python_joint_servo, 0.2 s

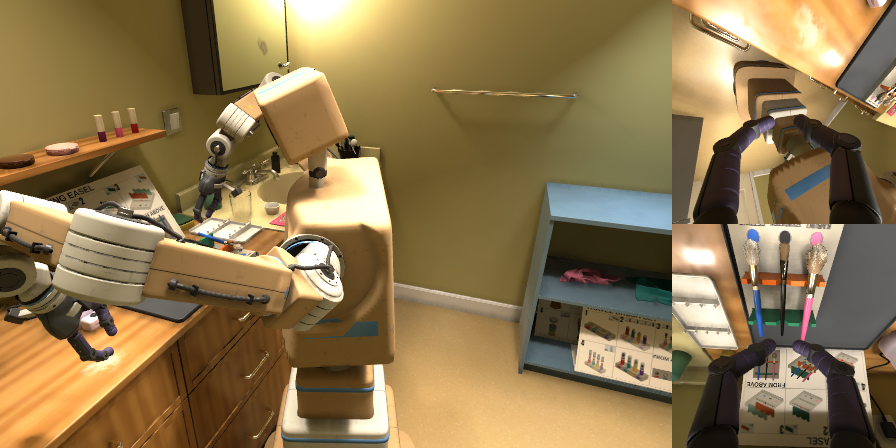R joints 150 35 -119 130 -75 18 107, 384 -284 158, 36 -13 -92, 34 94 -1, 18, tips 0 -17 145, 0 18 147. L joints 137 40 -128 92 -65 57 -115, 391 252 149, -18 -43 -88, 20 -90 40, 21, tips 0 19 146, 0 -19 147. Torso joints 379. Base. Camera -32 853 640, 3 -91 -41, -100 -3 -1
right.servo_j([2.627, 0.608, -2.070, 2.263, -1.301, 0.310, 1.872])
right.gripper.move(0.018)
right.move_thumb(0.000, -0.017, 0.145)
right.move_index(0.000, 0.018, 0.147)
left.servo_j([2.393, 0.692, -2.227, 1.598, -1.126, 0.989, -2.006])
left.gripper.move(0.021)
left.move_thumb(0.000, 0.019, 0.146)
left.move_index(0.000, -0.019, 0.147)
torso.move(0.379)
base.move(0.000, 0.000, 0.000)

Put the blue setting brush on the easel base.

right.servo_j([2.627, 0.601, -2.064, 2.258, -1.301, 0.316, 1.876])
left.servo_j([2.393, 0.693, -2.226, 1.600, -1.126, 0.989, -2.006])
